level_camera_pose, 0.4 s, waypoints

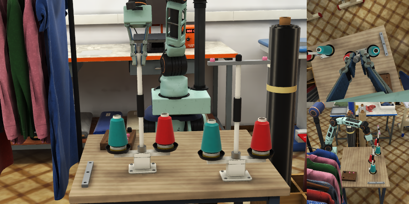R -54 253 1501, 1 93 -36, -100 0 -3, 15. Base. Camera 656, -1 26 97, 100 2 0
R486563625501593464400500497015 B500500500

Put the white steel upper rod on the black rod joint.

R486570625501593464400500497009
